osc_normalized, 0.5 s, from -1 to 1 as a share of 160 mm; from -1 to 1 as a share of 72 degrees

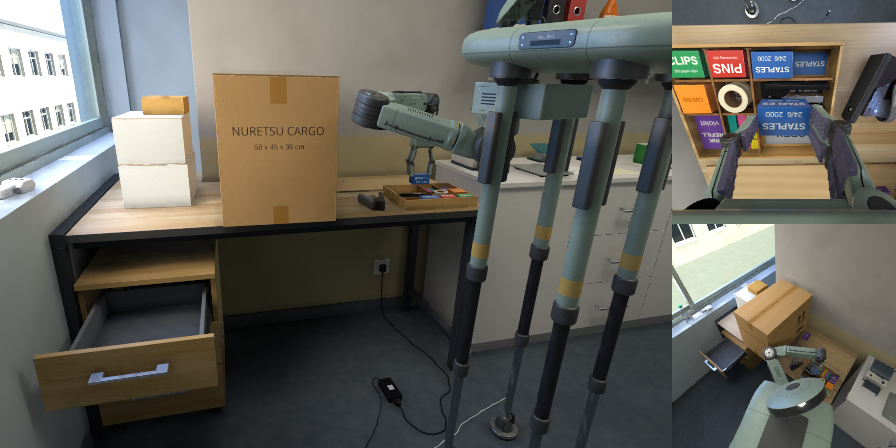R 583 -78 873, 1 0 -100, 32 95 1, 64. Base. Camera -552 1018 1194, 79 -51 -33, -53 -85 2

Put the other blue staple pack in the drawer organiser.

[-0.266, 0.374, -0.143, 0.000, 0.000, 0.000, 0.01, 0.000, 0.000, 0.000]
